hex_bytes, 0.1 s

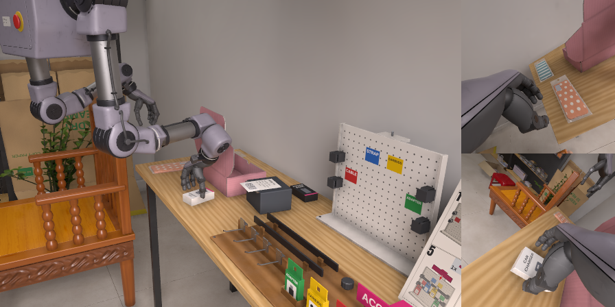R -120 549 1280, 0 100 -1, -65 0 76, 74, tips 15 2 124, 25 91 126, 5 91 125, -15 92 122, -37 91 108. L -339 403 1633, 1 99 -14, -87 -5 -49, 35, tips 15 -22 124, 23 -71 125, 5 -71 125, -13 -72 122, -33 -72 109. Base. Camera 588, 0 31 95, 100 0 0

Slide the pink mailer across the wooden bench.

80180484A8008008003B5800800800800800800800800800800800800800800800800800800800800800A42800800800800800800800800800800800800800800800800800800
